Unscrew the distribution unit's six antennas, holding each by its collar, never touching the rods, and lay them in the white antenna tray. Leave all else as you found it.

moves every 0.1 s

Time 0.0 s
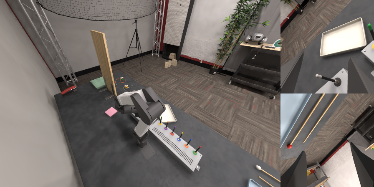C540 R651625243556569545481457588075 L526629363580547538502561421075

hold
L502499496503506506500
L505498489507516514500
L507496482513528524500
L507493477520539534500
L506492475525548539500
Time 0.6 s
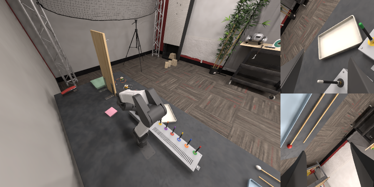C540 R651625243556569545481457588075 L528628360579555527478566428075

L504492476528555540470
L504493480529559538500
L505493487531561535500
L507494492532561530500
L510495497532561526500
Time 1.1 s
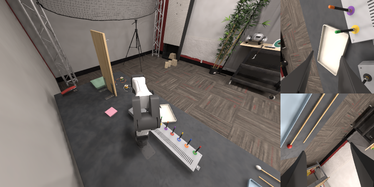C540 R651625243556569545481457588075 L533623354562579501422561491045

L512496500531561522500
L513497502531561518500
L514498502530562515500
L516499502529562512500
L517500499528562510500
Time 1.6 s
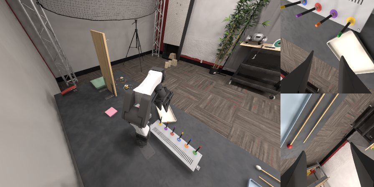C540 R651625243556569545481457588075 L540621349541590488434539564045

L518500498527562508500
L519500496526562506500
L521498494525562504500
L523497492525561503500
L525496490525561502500
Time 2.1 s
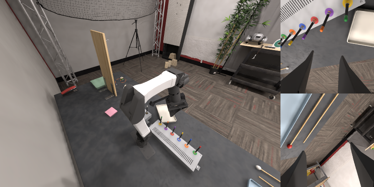C540 R651625243556569545481457588075 L546622343523596485496516599045

L527494487525561500500
L528492483524561499500
L529490480524561499500
L530490477524562499500
L533491474524562499500
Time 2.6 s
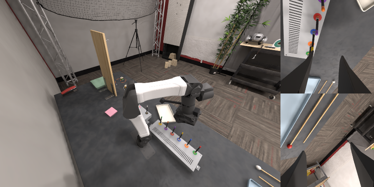C540 R651625243556569545481457588075 L554621333515599495564494577045

L536492471524563498500
L539493469525564497500
L541494467525565498500
L541496464526566499500
L540497462527566502500
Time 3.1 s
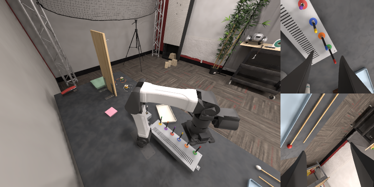C540 R651625243556569545481457588075 L563620321515599506597484517045

L539501462528565505500
L538504464528562507500
L534507471525553508500
L528508478521542507500
L520508485516529505500
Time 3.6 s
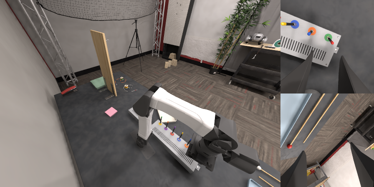C540 R651625243556569545481457588075 L573624307515596524582502442045

L513508491510518503500
L508506495506509502500
hold
L504504499503502500500
hold
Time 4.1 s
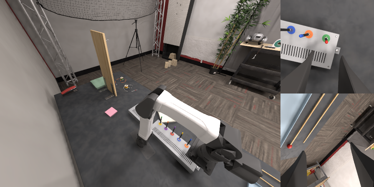C540 R651625243556569545481457588075 L575626305516594529571509431045

L503503500502500499482
L500511497500497500500
L496524493496494502500
L497541491492490502500
L502558492489487501500
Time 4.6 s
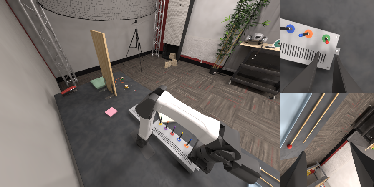C540 R651625243556569545481457588075 L574629304514595529573509432027

L507564495488488500500
L511562499489491500500
L513552504492495500500
L513540507495499500500
L511530507497501501500
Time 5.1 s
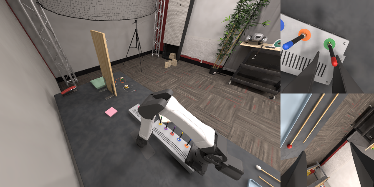C540 R651625243556569545481457588075 L575647306509597523579507440027

L509524507
L506519505499502502500
L503515504499501502500
L501512502
L499510501
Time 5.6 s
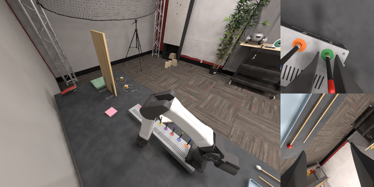C540 R651625243556569545481457588075 L577651308509597522579507439027

hold
hold
L498508500500501502497
L499508498501503502500
L499508497503504501500
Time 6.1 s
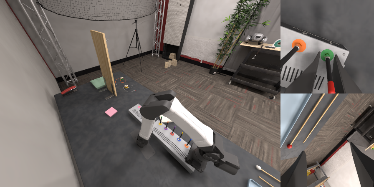C540 R651625243556569545481457588075 L577652308509597522579506439024

hold
L499508499
L499507501
L500506502503502501500
hold
hold
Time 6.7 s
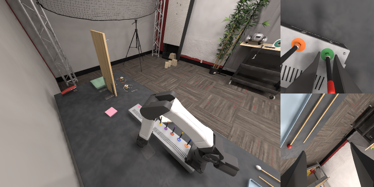C540 R651625243556569545481457588075 L577652308509597522578507438024

L500506502503502501476
hold
hold
hold
L498503503503491500500
L494499504504473498500
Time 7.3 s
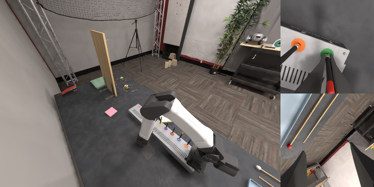C540 R651625243556569545481457588075 L577652308509597523578507438008

L490497505505451497500
L485498505505430498500
L482498504506417498500
L482498501506413497500
L482499498506411497500
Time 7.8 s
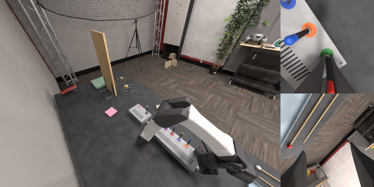C540 R651625243556569545481457588075 L577651308495596528600504504008

L483499495506411498500
L485500493507411498500
L488501491507411499500
L491502489507411498500
L495502488506411497500
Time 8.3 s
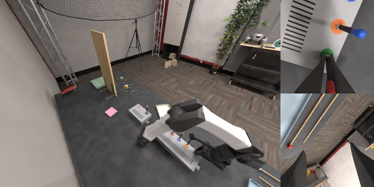C540 R651625243556569545481457588075 L576650307477596518555498583008

L500500487504411495500
L505498486503411492500
L510498487502411492500
L513500487503410492500
L514500490503418491500
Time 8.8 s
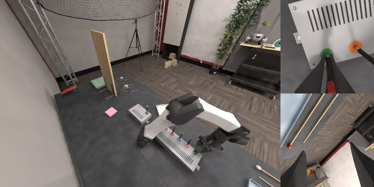C540 R651625243556569545481457588075 L575651306473596497463492593008

L513501492503431492500
L511500495502451493500
L507498498502472494500
L506497500501487495516
L505496500
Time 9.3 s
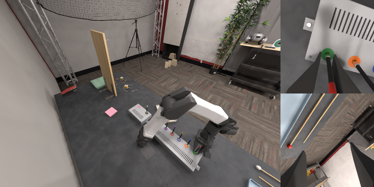C540 R651625243556569545481457588075 L576652306479597490426491566024

hold
hold
L498497502500510500500
L491498504500529505500
L489497507499551508500
L492495510497570509500
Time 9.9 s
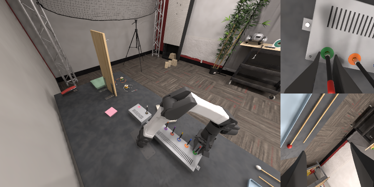C540 R651625243556569545481457588075 L576651306477597492435491575024

L496496511496581509500
L499496512495586509500
L503493513496587506500
L507490512497588502500
L511490511497588501500
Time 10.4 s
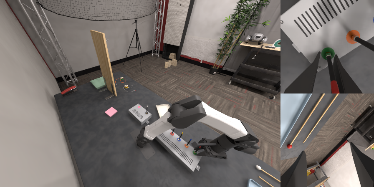C540 R651625243556569545481457588075 L576650306475596511518494598024

L514491509498588501500
L516493507498588501500
L516494506499588501500
L517496503499589501500
L518497501499589502500
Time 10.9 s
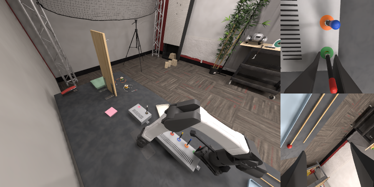C540 R651625243556569545481457588075 L577650307489596525591500542024

L519499498500589502500
L519500496500590502500
L516501495499583502500
L510502496496568502500
L507501498496548501500
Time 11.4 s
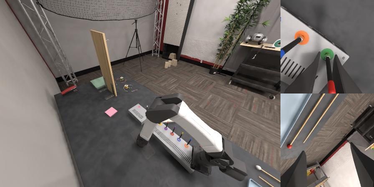C540 R651625243556569545481457588075 L577652308505597525592506461024

L503500500497526501500
L501500500498511500500
L500500500
hold
hold
L499500500498500500476
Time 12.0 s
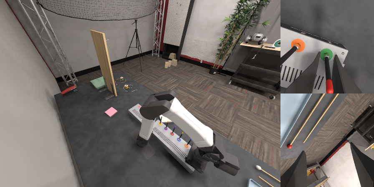C540 R651625243556569545481457588075 L578652308510597522578506438024

hold
hold
hold
L497500500500491499500
L494498502504474498500
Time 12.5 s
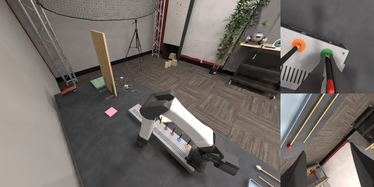C540 R651625243556569545481457588075 L577651308509597522578507438008

L489497503506452498500
L484498504506431499500
L482498503506418499500
L482498501506413498500
L483499497506412497500
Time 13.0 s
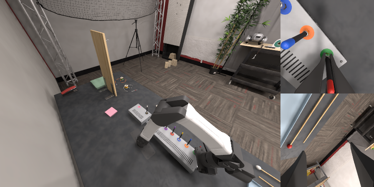C540 R651625243556569545481457588075 L577650308499596528599505485008

L484499494506411498500
L486500491506411498500
L489502489507411498500
L492503487506411497500
L496503486506412496500
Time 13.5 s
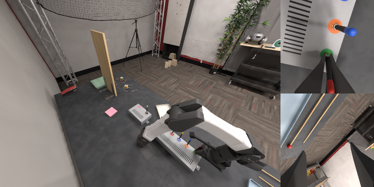C540 R651625243556569545481457588075 L576649307478595520563498578008

L501502485504411494500
L506500485503411492500
L510500486502411491500
L514501486503410491500
L514502488503418491500
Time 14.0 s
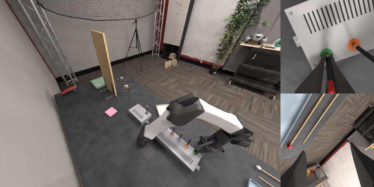C540 R651625243556569545481457588075 L575650306472596500473492596008

L513502491503431492500
L511500495502451493500
L508499498501472494500
L506497499500487495516
hold
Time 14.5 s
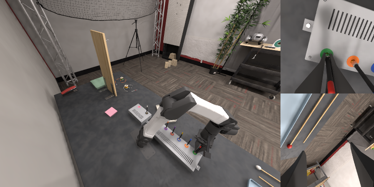C540 R651625243556569545481457588075 L576651305478597490426490567014

L505497500
L503496500499498497500
L499497501499509500500
L492498505500529505500
L490498508499551508500
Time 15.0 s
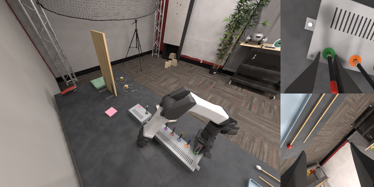C540 R651625243556569545481457588075 L576651305479597491429491569024

L493497511497569509500
L496498511496581509500
L500498512495585508500
L504494513496587506500
L508491513496588502500
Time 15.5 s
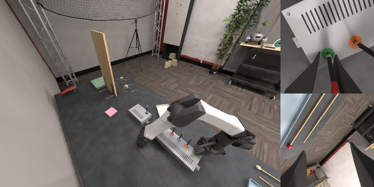C540 R651625243556569545481457588075 L576651306474596507499493600024

L510491511497589501500
L512493509498589502500
L514495507499589502500
L516496505499588502500
L518497503499588501500
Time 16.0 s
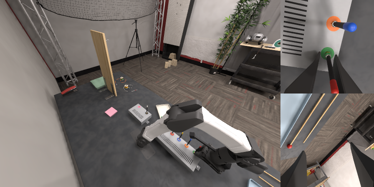C540 R651625243556569545481457588075 L576650307484596524581499558024

L519498500499589501500
L518498498499590502500
L518499496499591502500
L516500495498583502500
L511502496496568502500
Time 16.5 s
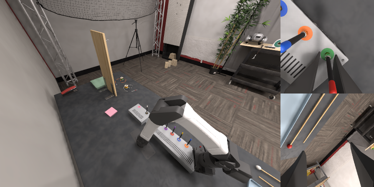C540 R651625243556569545481457588075 L577652308503597525595505469024

L507502497496548502500
L503501498497526501500
L501500499498512500476
hold
L499500500
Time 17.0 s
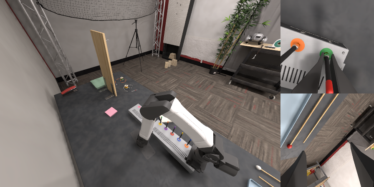C540 R651625243556569545481457588075 L577652308509597522577507437008

L500500499498500499500
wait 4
L496499502502482498500
L492498503506463497500
L487497503506440497500
L482497504506422499500
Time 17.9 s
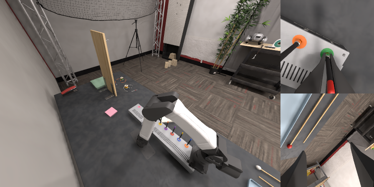C540 R651625243556569545481457588075 L577651308506597525588506452008

L481498502506414498500
L481498499506411497500
L482498496506410498500
L484499493507410498500
L486501491507411498500
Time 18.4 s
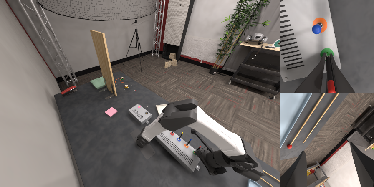C540 R651625243556569545481457588075 L577650308489596527595502531008

L489502489507411498500
L492502488506411497500
L497502486505411496500
L502500486503410494500
L506499486502411492500
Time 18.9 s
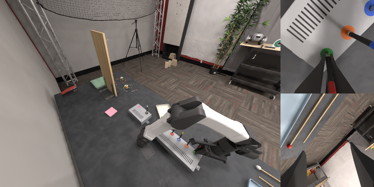C540 R651625243556569545481457588075 L576650307475596513529495595008

L510499486502410492500
L513501487502412492500
L512501490502424492500
L511501493501440493500
L508500496501462494500
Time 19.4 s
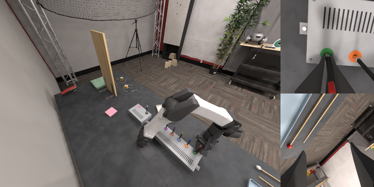C540 R651625243556569545481457588075 L575652306476597492436491576008

L506498498500481496516
L505498499500492496500
hold
L503497499
L501497499499502498500
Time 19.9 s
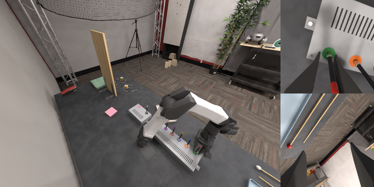C540 R651625243556569545481457588075 L576652306480597490425491566024

L495497502499519503500
L490498505499540507500
L490496508498561509500
L494496510497576509500
L497497511496584509500
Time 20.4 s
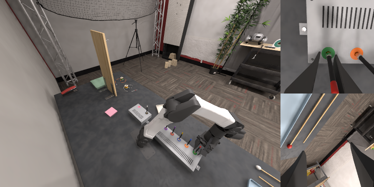C540 R651625243556569545481457588075 L576651305475597498455490589024

L501495513496586508500
L506492513496588504500
L510491512497588502500
L512492510497589502500
L514494508498589502500
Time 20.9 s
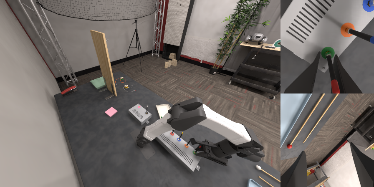C540 R651625243556569545481457588075 L576650306477596515536494593024

L515495506498589502500
L516495504499589502500
L518496502499589502500
L519497499499589502500
L518499497499590502500
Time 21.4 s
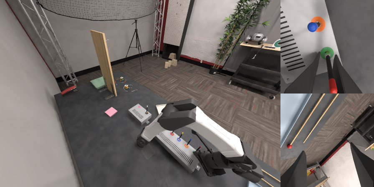C540 R651625243556569545481457588075 L577651307494596527599502515024

L517500495499588502500
L513501495497576502500
L508502496496559502500
L505501498497537501500
L501501499498518500476
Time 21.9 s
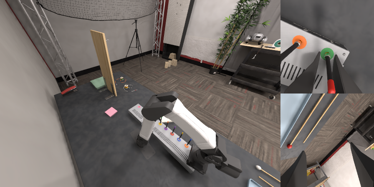C540 R651625243556569545481457588075 L577652308508597523581507441024

L500501499498507500500
hold
L500500499
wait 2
L496499501502482498500
L493498503505463497500
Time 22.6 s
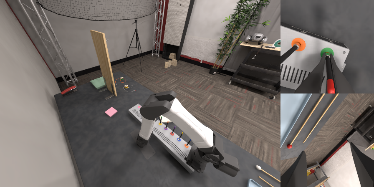C540 R651625243556569545481457588075 L577652308509597522578507438008

L488498503506440497500
L483498505506422499500
L481498503506414498500
L481498500506412497500
L482499497506411497500
